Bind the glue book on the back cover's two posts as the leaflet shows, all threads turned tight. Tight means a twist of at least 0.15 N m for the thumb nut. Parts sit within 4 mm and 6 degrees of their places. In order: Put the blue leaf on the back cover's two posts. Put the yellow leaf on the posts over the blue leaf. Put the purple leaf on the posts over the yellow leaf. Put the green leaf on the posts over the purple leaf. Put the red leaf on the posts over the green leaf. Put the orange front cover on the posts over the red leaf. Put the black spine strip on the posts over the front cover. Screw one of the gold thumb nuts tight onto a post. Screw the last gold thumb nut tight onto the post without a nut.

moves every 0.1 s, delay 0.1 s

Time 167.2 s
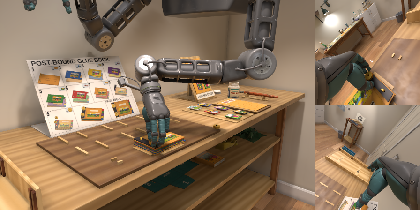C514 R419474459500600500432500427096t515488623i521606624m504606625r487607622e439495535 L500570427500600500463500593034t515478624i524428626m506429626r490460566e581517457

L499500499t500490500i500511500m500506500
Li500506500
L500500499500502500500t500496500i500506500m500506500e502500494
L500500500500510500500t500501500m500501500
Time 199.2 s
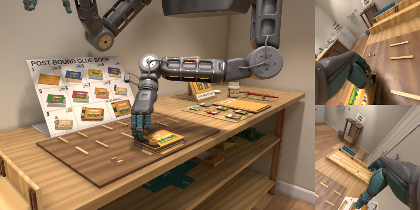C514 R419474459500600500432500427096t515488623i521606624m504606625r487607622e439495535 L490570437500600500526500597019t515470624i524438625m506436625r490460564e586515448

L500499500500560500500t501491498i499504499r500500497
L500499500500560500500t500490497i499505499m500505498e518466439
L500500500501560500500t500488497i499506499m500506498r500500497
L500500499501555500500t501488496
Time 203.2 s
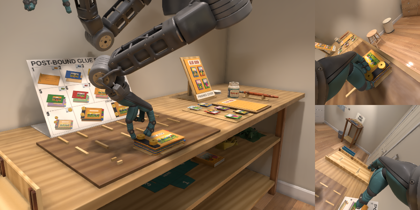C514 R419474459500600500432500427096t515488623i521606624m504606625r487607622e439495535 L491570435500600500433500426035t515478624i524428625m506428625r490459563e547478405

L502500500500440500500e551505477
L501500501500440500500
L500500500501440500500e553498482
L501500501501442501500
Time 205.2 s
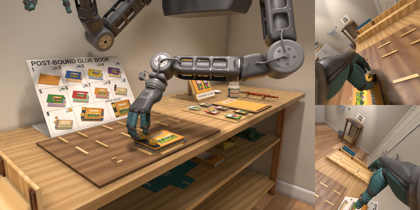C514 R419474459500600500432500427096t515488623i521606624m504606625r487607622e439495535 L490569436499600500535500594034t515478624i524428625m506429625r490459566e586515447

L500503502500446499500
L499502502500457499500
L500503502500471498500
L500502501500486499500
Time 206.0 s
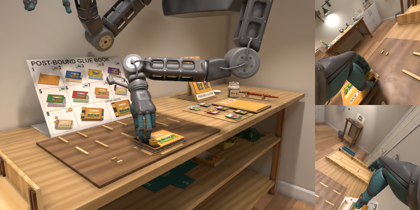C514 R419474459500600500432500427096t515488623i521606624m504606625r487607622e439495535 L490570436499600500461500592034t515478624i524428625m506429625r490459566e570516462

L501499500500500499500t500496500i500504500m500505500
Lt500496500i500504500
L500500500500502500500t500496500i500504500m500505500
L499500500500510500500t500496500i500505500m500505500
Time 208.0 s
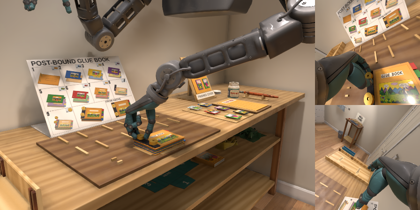C514 R419474459500600500432500427096t515488623i521606624m504606625r487607622e439495535 L492571436501600500586499449018t516469624i524437625m506436625r490457556e584480397

L500500500501536499500t499492498m500505498
L500500500501538500500i499504499
L500500500501544500500t499494498i499503499m500504498
L500500500500553500500t498495498e458503510
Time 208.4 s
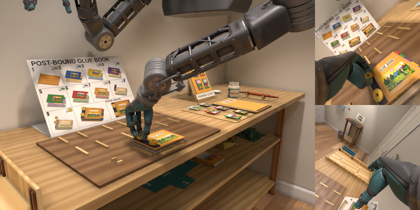C514 R419474459500600500432500427096t515488623i521606624m504606625r487607622e439495535 L492571436501600500551500414018t516469624i524436625m506436625r490457556e574479397

L499500500500559500500
L499500500500561500500m501504499
L499500500500560500500t499493498m501505499e446496521
L499500500500560500500t500491498i499504499
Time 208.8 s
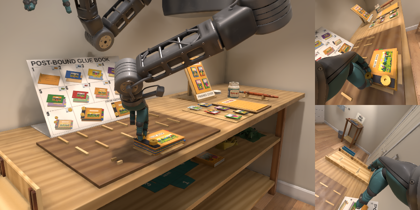C514 R419474459500600500432500427096t515488623i521606624m504606625r487607622e439495535 L491571435501600500474500403019t515470623i524437625m506436625r490457556e553479403

L499500500500560500500t500489497m500506498
L499500501500561500500e460491523
L499500501499560500500
L499500500499558501500
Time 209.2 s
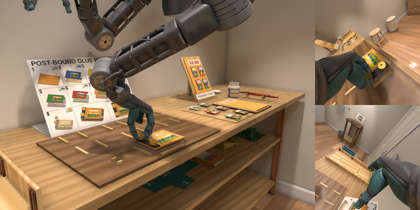C514 R419474459500600500432500427096t515488623i521606624m504606625r487607622e439495535 L491571435501600501411501454018t515469623i523437625m506436625r490457556e537476411

L499500501499547501500i499505499
L499500500499535500500e488491506
L499500500499519500500t499492498i500504499m500505498
L499499500500508500500t498494498i500502499m500504498
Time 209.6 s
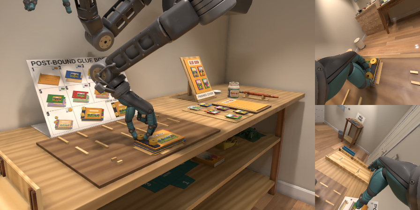C514 R419474459500600500432500427096t515488623i521606624m504606625r487607622e439495535 L491571436501600501401501512018t516469623i523437625m506436625r490457556e531473414

Li500503499
hold
L500500500t500494499
Lt500497499i499502499m500503499
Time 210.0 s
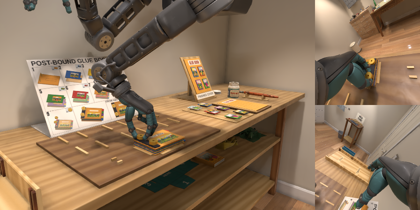C514 R419474459500600500432500427096t515488623i521606624m504606625r487607622e439495535 L491571435501600501401501515019t515470624i524437625m506436625r490457556e531473414

Lt500499500i499500500m500501500
L499499499500497500500t500502500i500498500m500498500
L499498499500488500500t500503500i500496500m500496500
L500497499499475500500t500505500i500495500m500495500
L501497499499460500500t500503500
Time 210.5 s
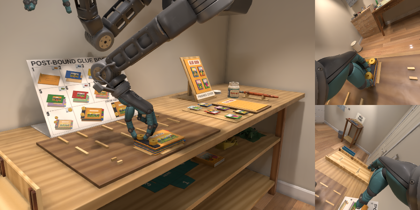C514 R419474459500600500432500427096t515488623i521606624m504606625r487607622e439495535 L491571435501600501400501509023t515471624i524434625m506433625r490457556e532473414

L501498500500449500500t500503500m500497500r500501503e521507486
L501499499500443500500i500498501r500502506
L501499499500441500500t500503501r500502507
L501500500500440500500i500499500r500501506e542507477
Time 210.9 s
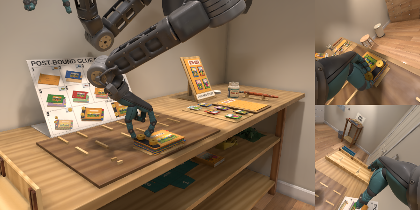C514 R419474459500600500432500427096t515488623i521606624m504606625r487607622e439495535 L491570435501600499421500439031t515476624i524430625m506429625r490459560e544477407

L502500500500440500500r500501504
L501500500500440501500r500500503e551503477
L501501501500441501500
L501500501500441501500
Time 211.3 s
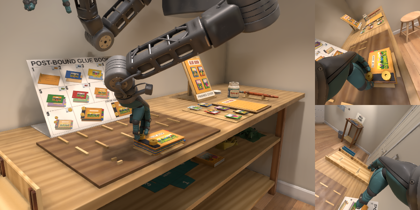C514 R419474459500600500432500427096t515488623i521606624m504606625r487607622e439495535 L491570435501600499492499400034t514478625i524429625m506429625r490460565e563479399

L501500502501443501500e547497487
L501500501500451501500
L500500501500458501500
L499499502500462501500e530508503
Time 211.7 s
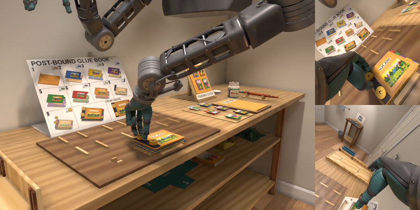C514 R419474459500600500432500427096t515488623i521606624m504606625r487607622e439495535 L492570435502600500561499421034t514478625i524429625m506429625r490460566e578477395

L501500503500463501500e533519511
L501500503500463500500
L499500501500463500500
L498499500500459501500
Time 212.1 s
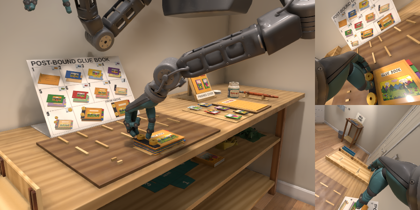C514 R419474459500600500432500427096t515488623i521606624m504606625r487607622e439495535 L492569437501600500589499454034t514478625i524429625m506429625r490460566e588483399

L499500500500455501500
L500500501500450500500
L499500500499445500500
L499500500499441500500
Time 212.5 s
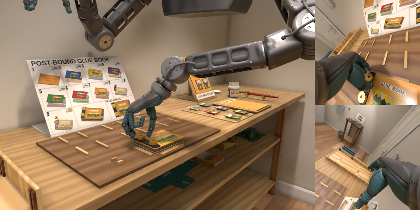C514 R419474459500600500432500427096t515488623i521606624m504606625r487607622e439495535 L491569437501600501598499521034t514478625i524429625m506429625r490460566e598501418

L499500501499439500500e486537561
L499500500499439500500
L499500500499439500500
L500502501500440499500e459519557
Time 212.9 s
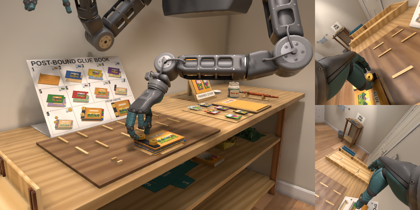C514 R419474459500600500432500427096t515488623i521606624m504606625r487607622e439495535 L490569437500600501560500580034t514478625i524429625m506429625r490460566e593511436

L500503502500441498500
L499503501500448498500
L500503502500461499500
L501503502500475499500
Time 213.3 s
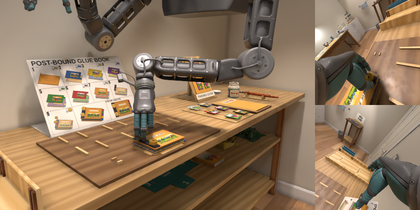C514 R419474459500600500432500427096t515488623i521606624m504606625r487607622e439495535 L490570436499600500485500599034t514478625i524429625m506429625r490460566e577517457

hold
L499500501500497499500
hold
hold
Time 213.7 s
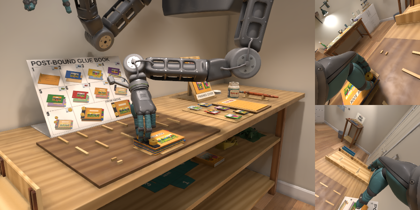C514 R419474459500600500432500427096t515488623i521606624m504606625r487607622e439495535 L490570436500600500463500593034t514478625i524429625m506429625r490460566e571516462

L499500500500500500500t501494500i500504500m500505500
hold
Lt500494500i500504500m500505500
L500500501500502500500t500495500i500504500m500505500
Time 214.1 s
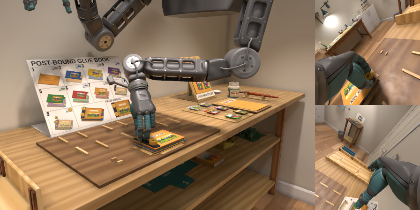C514 R419474459500600500432500427096t515488623i521606624m504606625r487607622e439495535 L490570436500600500463500593024t515472625i524433625m506433625r490460566e571516462

L500500501500510500500i500504500m500504500e509500490
L500500500500521500500t500498499i500501500m500501499
L500500499500537500500t500493498i499502499m500504498r500500498
L500499500500551501500t500488496i499504498m500505497r500500497e542497459
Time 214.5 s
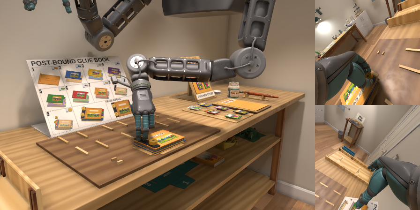C514 R419474459500600500432500427096t515488623i521606624m504606625r487607622e439495535 L490570437501600500490500599020t516470624i524436625m506435625r490459566e577516456

L501499500500559501500t500488496m500506498
L500499499500561501500t500488496r500500497e542483442
L499499500500562500500i499505499m500507498r500500497
L499499499500563500500e526468437
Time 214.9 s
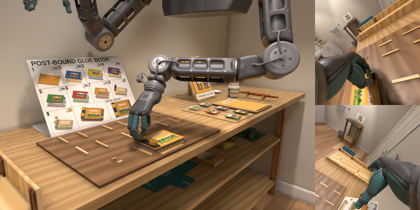C514 R419474459500600500432500427096t515488623i521606624m504606625r487607622e439495535 L491571437501600500566499575018t516469624i523437624m506435625r490459561e594511434

L499499499501563501500t499488497r500500497
L500499499501561501500e502458438
L500499499501555501500
L499500499501549500500t500487496i500503499r500499498
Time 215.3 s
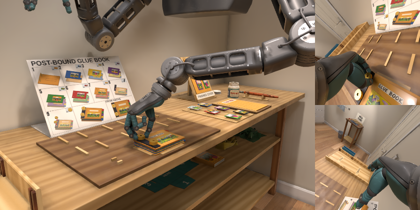C514 R419474459500600500432500427096t515488623i521606624m504606625r487607622e439495535 L492571437501600499600499502018t515469624i523437624m506436625r490459559e597495411

L499500499501544500500
L499500499501540500500
L499500499501537500500r500499499
L498500499501536499500
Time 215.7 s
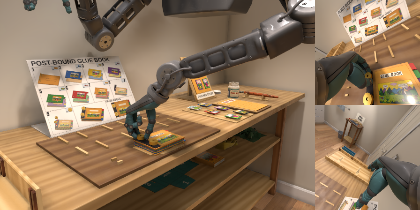C514 R419474459500600500432500427096t515488623i521606624m504606625r487607622e439495535 L492571436501600500586499449018t515469624i523437624m506436625r490458557e586481398

L498500499500537499500
L498500499501539500500
L498500499501540500500
L498500500501545500500
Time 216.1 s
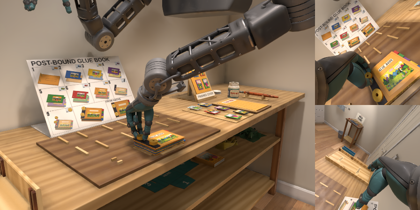C514 R419474459500600500432500427096t515488623i521606624m504606625r487607622e439495535 L492571436501600500556499417018t516469624i524437624m506436625r490458556e578478396

L498500500500553499500
L497500500500559499500e446500516
L497499501500561499500t498488496r500499499
L498499501500553500500
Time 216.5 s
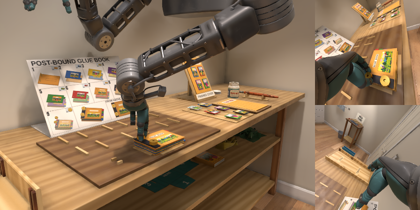C514 R419474459500600500432500427096t515488623i521606624m504606625r487607622e439495535 L492571435500600500487500401018t516469624i524437624m506436625r490458556e562480400

L498499501500540499500
L498499501500524499500
hold
hold
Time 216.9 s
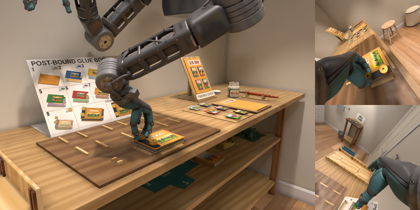C514 R419474459500600500432500427096t515488623i521606624m504606625r487607622e439495535 L491571435501600500441500419018t515469624i524437624m507435625r490457556e547479406

Lt499489497
L499500501t499495499i500502500m500503499
L499499501500499500500t500501500i500499500m500499500
L499498501500490500500t500502500i500497500m500498500e506498495
L500498501500479500500t500504500i500495500m500496500
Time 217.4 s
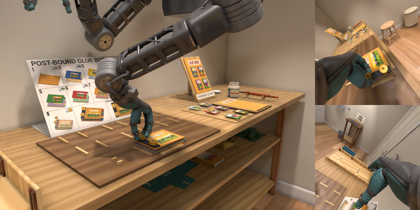C514 R419474459500600500432500427096t515488623i521606624m504606625r487607622e439495535 L491571435501600500445500417021t516471624i524435625m507434625r490457556e548479405

L501497500500463500500t499506500i500494500m500494500r500501503
L501497500500450500500t499506500r500503506e545502481
L502498499500441500500r500503507
L501499500500440500500i500499501r500502506e552497483
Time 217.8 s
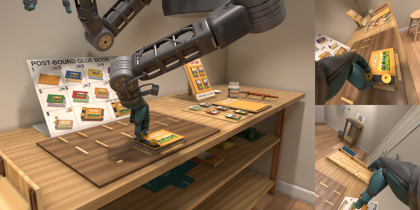C514 R419474459500600500432500427096t515488623i521606624m504606625r487607622e439495535 L491570435501600499504499400033t515477624i524430625m507429625r490460561e564479399

L501500501500446500500r500500504
L500500501500453501500r500500503
L500501501500457501500e531500496
L500500502500460501500e533512505
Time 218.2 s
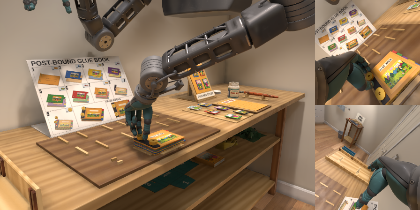C514 R419474459500600500432500427096t515488623i521606624m504606625r487607622e439495535 L492570436501600499567499425034t515478624i524429626m507428625r490460566e579478395

L499499502501461501500e538527518
L500500501501461500500e539534526
L501501500500459500500
L499500500499457500500
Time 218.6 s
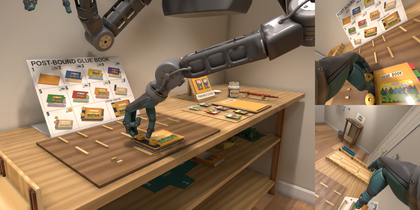C514 R419474459500600500432500427096t515488623i521606624m504606625r487607622e439495535 L492569437501600501593499463034t515478624i524429626m507428625r490460566e590486401

L498499500499454500500
L498500500500448500500
L499500500499442500500
L500500500499438500500
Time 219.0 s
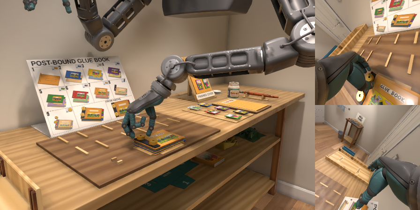C514 R419474459500600500432500427096t515488623i521606624m504606625r487607622e439495535 L491569437501600501596499527034t515478624i524429626m507428625r490460566e599500417

L499500500499437500500e480534568
L500502500499436499500
L499502501499437499500e457519556
L500503502500438499500
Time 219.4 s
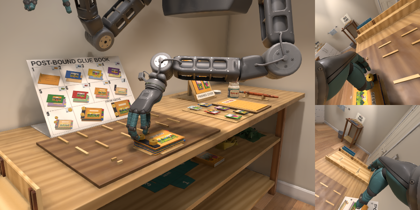C514 R419474459500600500432500427096t515488623i521606624m504606625r487607622e439495535 L490569437500600501533499594034t515478624i524429626m507428625r490460566e589515449

L499502500499442499500e450505543
L500503502500453498500
L500502503500467498500e468498517
L501502502500483499500
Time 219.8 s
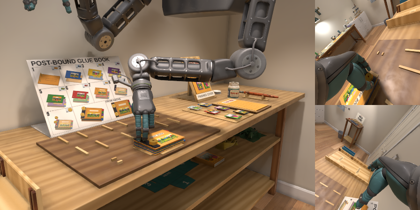C514 R419474459500600500432500427096t515488623i521606624m504606625r487607622e439495535 L490570436500600500468500595034t515478624i524429626m507428625r490460566e572516462

L500500500
L500500500500499499500
hold
hold
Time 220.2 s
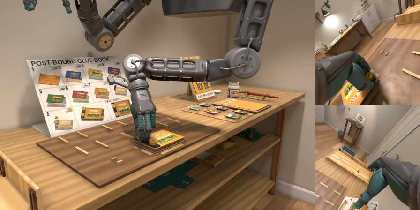C514 R419474459500600500432500427096t515488623i521606624m504606625r487607622e439495535 L490570436500600499463501593034t515478624i524429626m507428625r490460566e570516462

Lt500490500i500506500m500511500
L500500501
L499500501t500496500i500506500m500505500
L499500501500502500500i500502500m500501500
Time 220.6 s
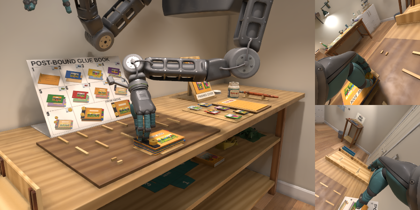C514 R419474459500600500432500427096t515488623i521606624m504606625r487607622e439495535 L490570436501600499463501593021t515471625i524435626m507435626r490460566e570516462

L499500501500510500500t501491497i499505498m499506497r500500499
L500500500500521501500t502481494i499509497m499511495r500500497
L500500500500537501500t503475491i498512496m499515494e533500470
L500499500500550501500t501484495i499507498m500510496r500500497
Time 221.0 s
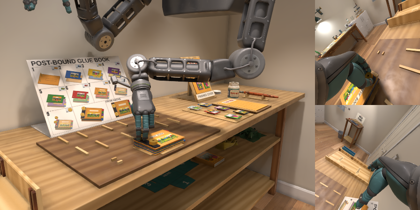C514 R419474459500600500432500427096t515488623i521606624m504606625r487607622e439495535 L490570436500600499481501598017t516469623i524437625m506436625r490460564e574517460

L499499500500558500500t500485495i499507498r500500497
L499499500500561500500t500483494i499508498m500510496e541484444
L499499500501562500500t500480493i499509497m500511495r500500497
L500499500501559501500t500484495i499506498m500510496r500499497e527471439
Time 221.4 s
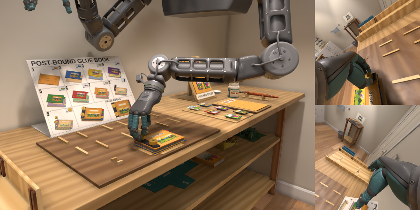C514 R419474459500600500432500427096t515488623i521606624m504606625r487607622e439495535 L491570437501600500566499575017t516469624i524438625m506436625r490460560e594511436

L499499500501545501500t500481494i499507498m500511496
L499499499501530501500t501479492i498508497m499512495r500499498
L499499500501522500500t500481494i499508498m499511496r500499498
L499499500500520500500t500482494i499507498m499510496
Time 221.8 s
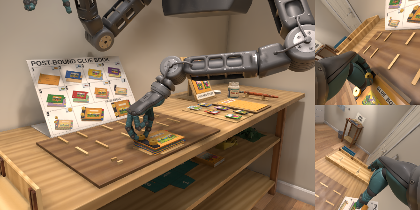C514 R419474459500600500432500427096t515488623i521606624m504606625r487607622e439495535 L491570437501600500593499538017t516469624i523438625m506437625r490459557e598504423

L499500499500520500500t500484495i499506498m500509496r500499499
L499500500500522500500t500482494m500510496r500499499
L499500500501530500500t500483494
L500500500501538500500e481467461
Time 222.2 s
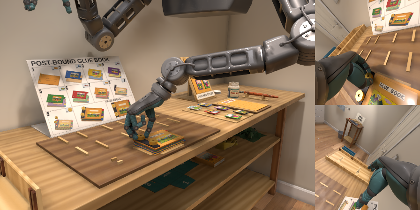C514 R419474459500600500432500427096t515488623i521606624m504606625r487607622e439495535 L491571437501600500600499503017t516469624i523438625m506437625r490457556e597496412

L500500500501542500500t500480493i499507498m500510496
L500500500500540500500t500477491i499509497m500511495
L500501500500538500500t499476491i499510497m500512495
L500501500500537499500t498476491
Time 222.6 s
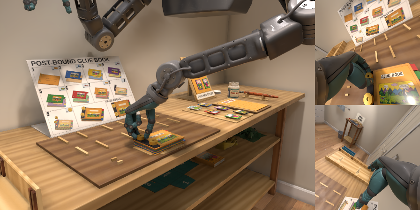C514 R419474459500600500432500427096t515488623i521606624m504606625r487607622e439495535 L492571436501600500587499451016t518469624i523438625m506437625r490457555e586482398

L500501500501538499500t497476491
L501501500501539499500t495476491i498511496
L501500500501539500500
L501500501501537500500t492478491m500510496
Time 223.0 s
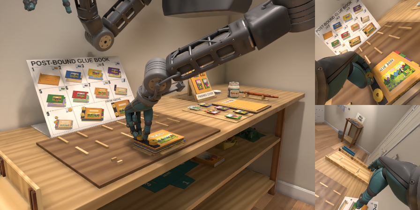C514 R419474459500600500432500427096t515488623i521606624m504606625r487607622e439495535 L491571436501600500552499415016t521468624i523436625m506438625r490457555e576479396

L500500500501534500500
L500500500500533500500t490479492i499512496
L500500500500531500500
L500500500500528500500t488479491i499513496
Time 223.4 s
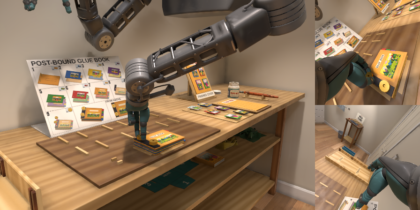C514 R419474459500600500432500427096t515488623i521606624m504606625r487607622e439495535 L491571436500600500510500401015t522468624i524437625m506438625r490457555e566480399

L500500500500522500500
hold
Lt493480492i498512496m500508496
L502500500
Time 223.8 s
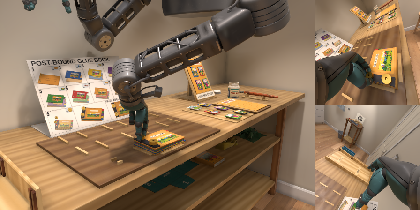C514 R419474459500600500432500427096t515488623i521606624m504606625r487607622e439495535 L491571435500600501491501400016t516468623i524436625m505439625r490457555e561481401

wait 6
Lt495483494i498510497m500507497
Lt497493498i499504499m500503499
Lt500501500i500499500m500499500
Lt500503500i500497500m500497500
Lt499504500i500496500m500495500
Lt499509500i500492500m501489500r500501504
Li500494500m501489500r500503506
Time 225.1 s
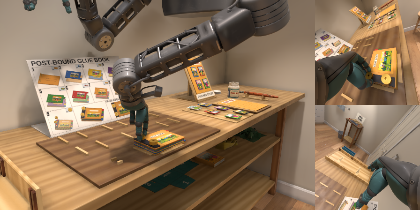C514 R419474459500600500432500427096t515488623i521606624m504606625r487607622e439495535 L491571435501600500491501400027t516474624i524430626m505433625r490458556e561481401

Li500497500m501493500r500503507
Lm501499500r500501506
Lt500501501r500500504
Lr500499503
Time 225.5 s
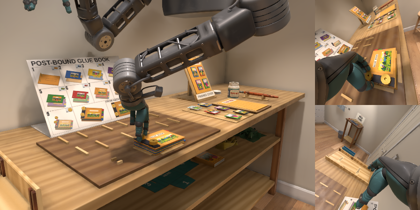C514 R419474459500600500432500427096t515488623i521606624m504606625r487607622e439495535 L491571435501600500491500400037t515479624i524427625m506427625r490460564e561481401

hold
Lr500500501
hold
L500496500t500501500i500498500m500499500
L500485500e501490493
L501471500499498501500i500499500
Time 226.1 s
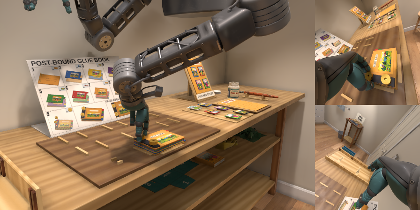C514 R419474459500600500432500427096t515488623i521606624m504606625r487607622e439495535 L491570436501600500491501400038t515480625i524426626m506427625r490460566e561479400

L503455500497493506500
L510447502494487510500
L520443505491481514500
L529448509490479515500
